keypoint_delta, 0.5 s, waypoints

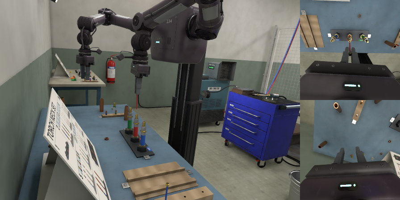R -352 187 1118, 0 100 0, 76 0 -65, 36. L -40 188 856, -1 100 1, -34 -1 94, 8. Base. Camera 434, 2 25 97, 100 -8 0

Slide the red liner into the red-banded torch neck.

R500500500 L500540500503500492497500507 B500500500
